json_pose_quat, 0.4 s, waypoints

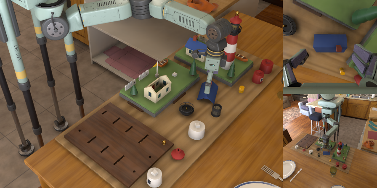R 807 288 71, 0 0 -100, -40 92 0, 120. Base. Camera 1314 -698 996, -49 55 -68, 75 66 0
{"arm": {"position": [0.807, 0.288, 0.071], "rotation": [0.000, -0.206, 0.979, 0.000], "gripper": 0.120}, "base": [0.000, 0.000, 0.000]}

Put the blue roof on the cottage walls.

{"arm": {"position": [0.806, 0.289, 0.024], "rotation": [0.002, -0.206, 0.979, 0.001]}}
